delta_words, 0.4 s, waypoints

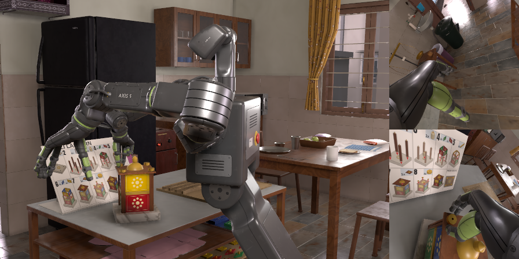R -303 366 1792, -1 100 1, 7 -1 100, 31, tips 14 24 124, 24 70 125, 6 70 125, -10 40 60, -22 40 53. L -309 248 1075, 0 100 1, 95 0 -31, 96, tips 15 12 123, 21 -106 124, 4 -106 125, -13 -107 122, -28 -104 102. Base. Camera 574, 0 12 99, 100 -1 0

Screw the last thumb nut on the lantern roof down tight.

R down 2 ccw 52 open 3t501496501i500499500m500501500r500500504l501499505 L right 1 up 1 tipaway 0 B500500500
